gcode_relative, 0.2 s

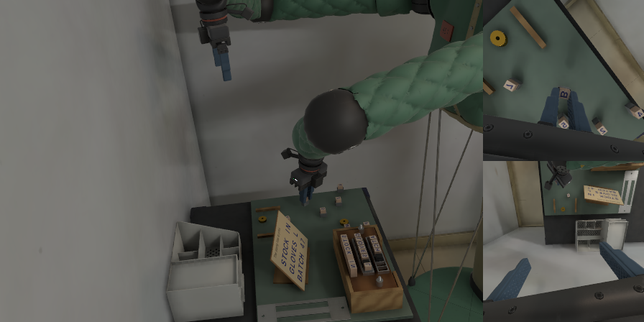R 746 -133 527, 0 0 -100, 0 100 0, 110. L 553 -120 68, 10 -19 -98, -90 -43 -1, 15. Camera 904 1075 961, -12 -85 -51, -97 21 -13

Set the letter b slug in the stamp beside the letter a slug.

T1 G91 G1 X0.0 Y-0.4 Z0.0
T2 G91 G1 X-9.4 Y30.4 Z19.9 A0.0 B0.0 C15.5 S10.1
